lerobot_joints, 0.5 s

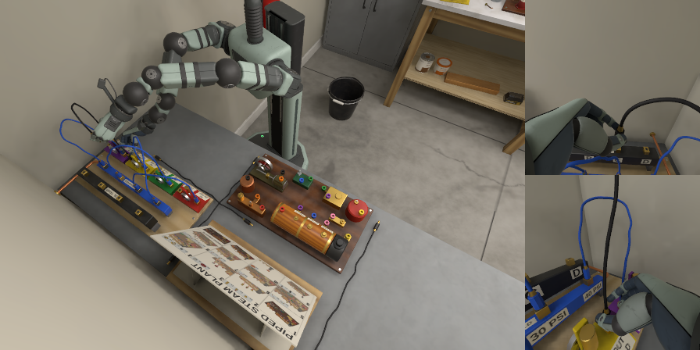R joints 117 -12 34 67 46 15 71, 717 -24 90, 67 42 -62, 54 -84 1, 13, tips 13 21 104, 13 57 105, 6 36 62, -8 34 55. L joints 129 2 43 42 37 -19 30, 758 80 328, 50 -60 -62, -76 -65 1, 3, tips 13 -28 104, 13 -50 105, 6 -38 52, -9 -36 47. Torso joints 651. Base. Camera 669 870 994, -29 -43 -86, -78 62 -5
{"right_j1.pos": 117.2, "right_j2.pos": -11.7, "right_j3.pos": 34.2, "right_j4.pos": 67.3, "right_j5.pos": 45.9, "right_j6.pos": 14.8, "right_j7.pos": 71.0, "right_grip.pos": 16, "right_thumb_x.pos": 12.8, "right_thumb_y.pos": 21.4, "right_thumb_z.pos": 104.3, "right_index_x.pos": 12.9, "right_index_y.pos": 57.2, "right_index_z.pos": 104.9, "right_middle_x.pos": 5.6, "right_middle_y.pos": 36.3, "right_middle_z.pos": 62.4, "right_ring_x.pos": -8.1, "right_ring_y.pos": 33.6, "right_ring_z.pos": 55.4, "left_j1.pos": 129.0, "left_j2.pos": 1.9, "left_j3.pos": 43.5, "left_j4.pos": 41.9, "left_j5.pos": 36.8, "left_j6.pos": -18.7, "left_j7.pos": 29.6, "left_grip.pos": 4, "left_thumb_x.pos": 12.7, "left_thumb_y.pos": -28.3, "left_thumb_z.pos": 104.1, "left_index_x.pos": 13.1, "left_index_y.pos": -50.0, "left_index_z.pos": 104.9, "left_middle_x.pos": 5.7, "left_middle_y.pos": -38.3, "left_middle_z.pos": 52.1, "left_ring_x.pos": -8.6, "left_ring_y.pos": -36.4, "left_ring_z.pos": 47.0, "t1.pos": 650.7, "forward.pos": 0.0, "left.pos": 0.0, "turn_left.pos": 0.0}

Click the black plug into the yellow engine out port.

{"right_j1.pos": 122.1, "right_j2.pos": -9.9, "right_j3.pos": 36.3, "right_j4.pos": 74.8, "right_j5.pos": 48.1, "right_j6.pos": 15.9, "right_j7.pos": 73.5, "right_grip.pos": 16, "right_thumb_x.pos": 13.2, "right_thumb_y.pos": 21.2, "right_thumb_z.pos": 104.2, "right_index_x.pos": 12.9, "right_index_y.pos": 57.4, "right_index_z.pos": 104.9, "right_middle_x.pos": 5.5, "right_middle_y.pos": 36.5, "right_middle_z.pos": 62.5, "right_ring_x.pos": -8.1, "right_ring_y.pos": 33.6, "right_ring_z.pos": 55.5, "left_j1.pos": 129.1, "left_j2.pos": 2.0, "left_j3.pos": 43.6, "left_j4.pos": 42.1, "left_j5.pos": 36.8, "left_j6.pos": -18.5, "left_j7.pos": 29.7, "left_grip.pos": 0, "left_thumb_x.pos": 15.0, "left_thumb_y.pos": -38.4, "left_thumb_z.pos": 101.0, "left_index_x.pos": 14.2, "left_index_y.pos": -40.6, "left_index_z.pos": 101.7, "left_middle_x.pos": 5.7, "left_middle_y.pos": -38.4, "left_middle_z.pos": 52.1, "left_ring_x.pos": -8.6, "left_ring_y.pos": -36.5, "left_ring_z.pos": 47.0, "t1.pos": 650.7, "forward.pos": 0.1, "left.pos": 0.0, "turn_left.pos": 0.0}
